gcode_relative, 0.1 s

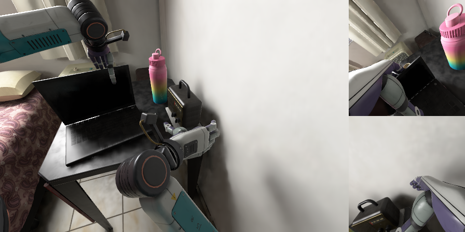R 451 144 883, 81 46 -38, 50 -87 0, 93, tips 15 -23 116, 21 116 111, 4 118 115, -12 119 111, -29 114 89. L 515 521 937, 1 0 -100, -58 -81 0, 93, tips 15 10 122, 21 -106 118, 4 -105 123, -12 -106 119, -28 -101 98. Camera 160 41 1170, 68 36 -64, 47 -88 0

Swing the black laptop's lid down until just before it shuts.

T2 G91 G1 X-8.3 Y-15.7 Z-4.0
T2 M100 (index) 0.2 1.2 0.5
